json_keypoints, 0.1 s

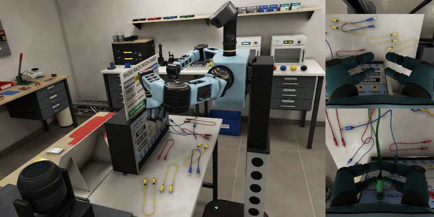R 403 -128 1035, 3 0 -100, -2 100 0, 0, tips 19 -4 107, 19 6 107, -19 12 107, -19 -12 107. L 333 276 1107, -20 0 -98, -1 100 0, 20, tips 19 18 109, 19 -18 109, -19 -18 109, -19 18 109. Base. Camera -99 1231 1607, 37 -85 -38, -93 -36 -8
{"right": {"points": [399.5, -128.4, 1155.2, 403.6, -138.1, 1035.3, 403.2, -118.1, 1035.3], "thumb": [18.6, -4.4, 107.2], "index": [18.6, 6.0, 107.2], "middle": [-18.6, 11.8, 107.1], "ring": [-18.6, -11.9, 107.1]}, "left": {"points": [357.3, 276.3, 1224.2, 333.3, 295.9, 1106.6, 333.6, 256.3, 1106.6], "thumb": [18.6, 17.9, 109.2], "index": [18.6, -18.0, 109.1], "middle": [-18.6, -17.9, 109.1], "ring": [-18.6, 17.9, 109.1]}, "base": [0.0, 0.0, 0.000]}

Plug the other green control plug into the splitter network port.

{"right": {"points": [404.3, -128.2, 1155.8, 408.5, -137.9, 1035.9, 407.7, -118.0, 1035.9], "thumb": [18.6, 6.8, 97.7], "index": [18.6, -11.5, 90.6], "middle": [-18.6, -5.8, 92.0], "ring": [-18.6, 5.8, 92.0]}, "left": {"points": [357.4, 276.4, 1224.2, 333.4, 296.2, 1106.5, 333.7, 256.1, 1106.6], "thumb": [18.6, 18.4, 109.0], "index": [18.6, -18.7, 109.0], "middle": [-18.6, -18.7, 109.1], "ring": [-18.6, 18.7, 109.1]}}
